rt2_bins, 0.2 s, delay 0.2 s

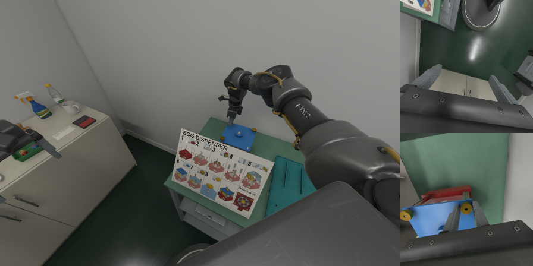R 653 -447 166, 0 0 -100, 72 -70 0, 31. L 430 280 439, 0 0 -100, -71 71 0, 110. Base. Camera 124 -30 755, 63 -26 -73, -38 -93 0

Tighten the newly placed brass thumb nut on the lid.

0 128 128 128 128 127 154 214 128 128 128 128 128 128 0 128 128 128
